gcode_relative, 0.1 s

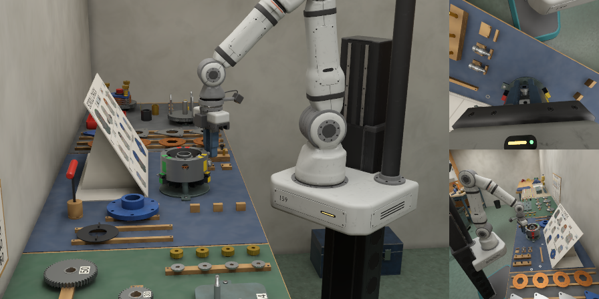R 321 -188 93, 0 0 -100, 15 99 0, 17. Base. Camera 1477 1013 611, -68 -67 -29, -71 71 1

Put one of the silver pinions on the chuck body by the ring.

G91 G1 X4.0 Y-1.3 Z0.4 A0.0 B0.0 C0.0 S0.0
